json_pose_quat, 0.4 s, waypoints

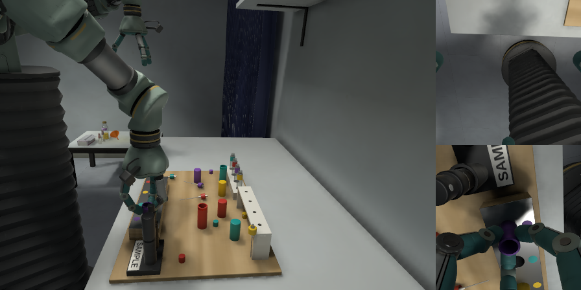R 270 -522 70, -2 1 -100, -28 96 2, 16, tips 0 -15 146, 14 8 146, -15 8 146. L 452 -25 360, 0 0 -100, 0 -100 0, 142, tips 0 82 147, 71 -41 147, -71 -41 147. Base. Camera 76 -1011 400, 58 74 -33, 79 -61 4
{"right": {"position": [0.270, -0.522, 0.070], "rotation": [0.007, 0.140, -0.990, -0.008], "gripper": 0.016, "thumb": [0.000, -0.015, 0.146], "index": [0.014, 0.008, 0.146], "middle": [-0.015, 0.008, 0.146]}, "left": {"position": [0.452, -0.025, 0.360], "rotation": [0.001, -1.000, -0.001, 0.001], "gripper": 0.142, "thumb": [0.000, 0.082, 0.147], "index": [0.071, -0.041, 0.147], "middle": [-0.071, -0.041, 0.147]}, "base": [0.000, 0.000, 0.000]}

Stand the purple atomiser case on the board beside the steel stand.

{"right": {"position": [0.270, -0.522, 0.068], "gripper": 0.004, "thumb": [0.000, -0.016, 0.146], "index": [0.015, 0.008, 0.146], "middle": [-0.016, 0.009, 0.146]}, "left": {"rotation": [0.000, -1.000, -0.001, 0.001]}}
